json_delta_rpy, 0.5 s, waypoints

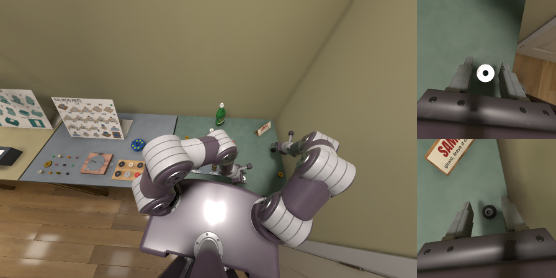R 547 -369 75, 57 5 -82, 9 -100 0, 50. L 273 -154 89, 11 -57 -82, -98 -18 0, 47. Base. Camera 10 10 915, 51 10 -86, 18 -98 0

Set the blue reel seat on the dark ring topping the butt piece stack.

{"right": {"position": {"x": -0.9, "y": -0.6, "z": 0.5}, "rotation": {"roll": 0.0, "pitch": -0.1, "yaw": 1.0}}, "left": {"position": {"x": -0.1, "y": 1.0, "z": -9.7}, "rotation": {"roll": -0.1, "pitch": -0.2, "yaw": 0.1}}, "base": {"forward": 0.3, "left": 0.5, "turn_left": 0.0}}
